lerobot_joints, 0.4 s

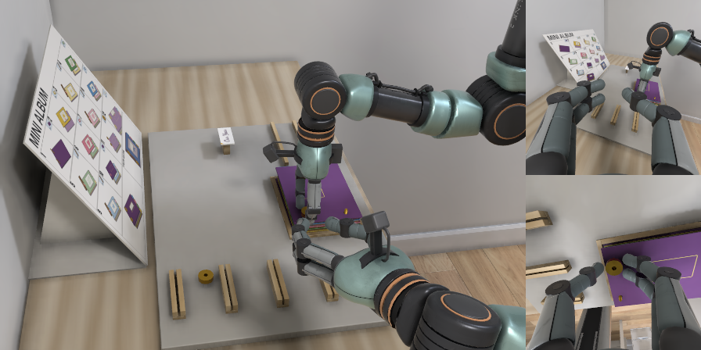R joints -1 -4 106 -4 -105 96, 410 -219 862, 0 0 -100, -13 -99 0, 26, tips 0 -22 146, 12 21 147, -12 21 146. L joints -1 5 106 79 -76 19, 474 41 1045, 28 -94 -20, -96 -29 0, 23, tips 0 21 145, 12 -20 146, -12 -19 146. Torso joints 812. Base. Camera 669 601 1554, -17 -79 -59, -98 18 3
{"right_j1.pos": -0.6, "right_j2.pos": -3.7, "right_j3.pos": 106.2, "right_j4.pos": -3.6, "right_j5.pos": -105.4, "right_j6.pos": 96.4, "right_grip.pos": 21, "right_thumb_x.pos": 0.0, "right_thumb_y.pos": -22.1, "right_thumb_z.pos": 145.5, "right_index_x.pos": 11.5, "right_index_y.pos": 21.0, "right_index_z.pos": 146.5, "right_middle_x.pos": -11.5, "right_middle_y.pos": 20.8, "right_middle_z.pos": 146.1, "left_j1.pos": -1.1, "left_j2.pos": 5.0, "left_j3.pos": 105.8, "left_j4.pos": 79.1, "left_j5.pos": -75.8, "left_j6.pos": 18.5, "left_grip.pos": 18, "left_thumb_x.pos": 0.0, "left_thumb_y.pos": 20.8, "left_thumb_z.pos": 144.8, "left_index_x.pos": 11.5, "left_index_y.pos": -19.6, "left_index_z.pos": 146.3, "left_middle_x.pos": -11.5, "left_middle_y.pos": -19.3, "left_middle_z.pos": 146.2, "t1.pos": 811.8, "forward.pos": 0.0, "left.pos": 0.0, "turn_left.pos": 0.0}

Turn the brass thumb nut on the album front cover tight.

{"right_j1.pos": -1.0, "right_j2.pos": -4.1, "right_j3.pos": 106.5, "right_j4.pos": -4.3, "right_j5.pos": -105.2, "right_j6.pos": 44.7, "right_grip.pos": 21, "right_thumb_x.pos": 0.0, "right_thumb_y.pos": -22.3, "right_thumb_z.pos": 145.5, "right_index_x.pos": 11.5, "right_index_y.pos": 21.2, "right_index_z.pos": 146.5, "right_middle_x.pos": -11.5, "right_middle_y.pos": 20.7, "right_middle_z.pos": 146.0, "left_j1.pos": -1.1, "left_j2.pos": 5.0, "left_j3.pos": 105.8, "left_j4.pos": 79.1, "left_j5.pos": -75.8, "left_j6.pos": 18.5, "left_grip.pos": 18, "left_thumb_x.pos": 0.0, "left_thumb_y.pos": 20.9, "left_thumb_z.pos": 144.8, "left_index_x.pos": 11.5, "left_index_y.pos": -19.7, "left_index_z.pos": 146.2, "left_middle_x.pos": -11.5, "left_middle_y.pos": -19.4, "left_middle_z.pos": 146.1, "t1.pos": 811.8, "forward.pos": 0.0, "left.pos": 0.0, "turn_left.pos": 0.0}
